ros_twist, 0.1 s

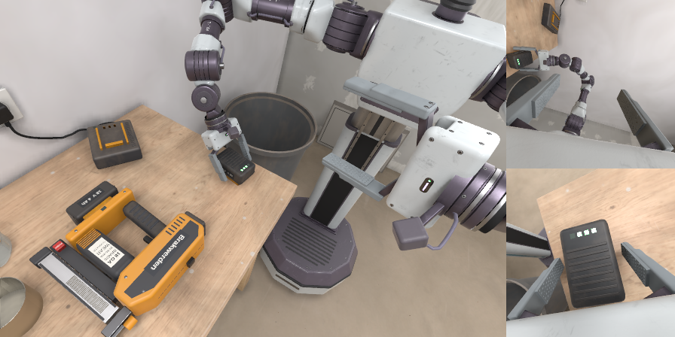R 380 -325 914, 7 54 -84, 99 -14 -1, 104. L 558 -80 1320, -30 -94 -14, -6 -13 99, 104. Camera 859 -70 1526, -62 -25 -75, -50 85 13

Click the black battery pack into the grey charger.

right_twist: {linear: {x: 0.003, y: 0.006, z: -0.016}, angular: {x: 0.00, y: 0.00, z: 0.00}}
right_gripper: {position: 0.104}
left_twist: {linear: {x: 0.000, y: 0.000, z: 0.000}, angular: {x: 0.00, y: 0.00, z: 0.00}}
left_gripper: {position: 0.104}
